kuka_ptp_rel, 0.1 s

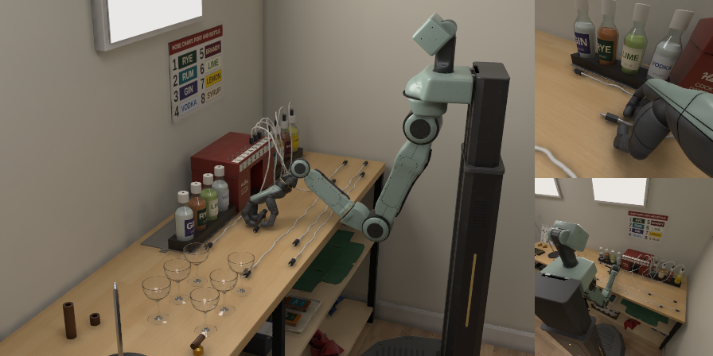R joints 9 13 115 23 -89 13, 626 42 4, 4 44 -90, 100 -8 0, 7, tips 22 37 129, 24 76 131, 8 52 89, -13 48 80. Torso joints 516. Base. Camera 155 2368 1125, 17 -91 -37, -98 -19 0

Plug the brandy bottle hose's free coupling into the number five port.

PTP_REL {A1 -0.04, A2 -0.18, A3 -0.20, A4 -0.14, A5 0.39, A6 0.06}
